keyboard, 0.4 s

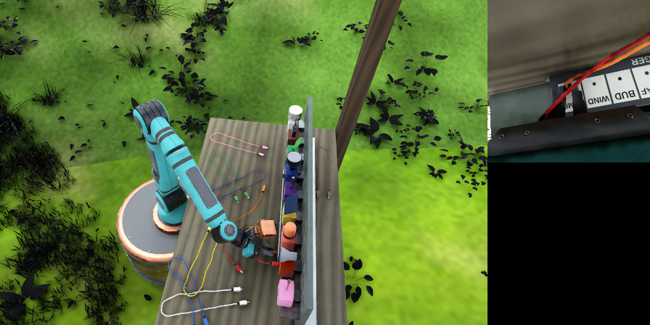R 130 1330 620, 84 53 -10, 12 0 99, 13. Base. Camera 2198, 1 77 64, 100 -2 0

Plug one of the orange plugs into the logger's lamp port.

> d9 s2 x13
